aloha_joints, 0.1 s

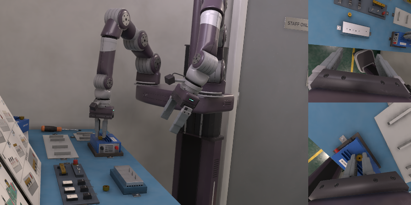R joints -13 49 0 123 2 8 150, 387 -110 81, 0 0 -100, 66 -75 0, 19. L joints 32 28 9 112 42 40 86, 420 301 216, 21 -38 -90, -47 -85 25, 94. Torso joints 815. Base. Camera 1264 1046 431, -71 -69 -14, -70 71 7
[0.562, 0.492, 0.163, 1.954, 0.741, 0.700, 1.509, 1.00, -0.232, 0.861, 0.004, 2.141, 0.033, 0.136, 2.624, 0.20, 0.815, 0.000, 0.000, 0.000]

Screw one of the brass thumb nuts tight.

[0.562, 0.492, 0.163, 1.954, 0.741, 0.700, 1.509, 1.00, -0.234, 0.864, 0.004, 2.137, 0.026, 0.138, 2.624, 0.36, 0.815, 0.000, 0.000, 0.001]
